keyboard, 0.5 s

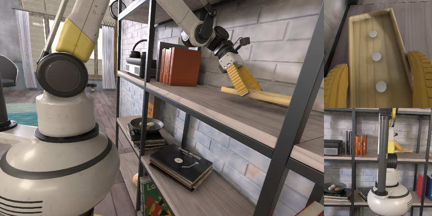R 330 77 562, 47 71 -53, -75 0 -66, 96. Camera 572, 3 28 96, 100 -10 0

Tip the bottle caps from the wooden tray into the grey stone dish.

> a108 r9 w43 q6 x10
